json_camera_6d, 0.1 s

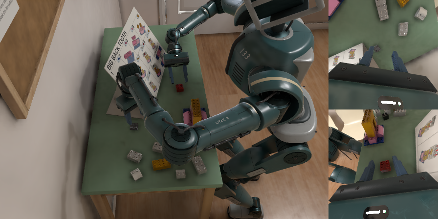R 67 -130 1334, 14 97 -18, -99 13 -6, 51. L -104 25 1093, 2 66 75, -73 53 -43, 51. Base. Camera 1694, -3 -65 -76
{"right": {"position": [0.067, -0.130, 1.334], "rotation": [0.039, -0.182, -0.982, -0.989, 0.134, -0.064], "gripper": 0.051}, "left": {"position": [-0.104, 0.025, 1.093], "rotation": [0.682, 0.541, -0.492, -0.731, 0.526, -0.435], "gripper": 0.051}, "base": [0.000, 0.000, 0.000]}

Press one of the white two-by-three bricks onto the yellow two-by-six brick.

{"right": {"position": [0.067, -0.130, 1.334], "rotation": [0.039, -0.182, -0.983, -0.989, 0.135, -0.064], "gripper": 0.051}, "left": {"position": [-0.107, 0.074, 1.070], "rotation": [0.833, 0.399, -0.382, -0.552, 0.641, -0.533], "gripper": 0.051}, "base": [0.000, 0.000, 0.000]}
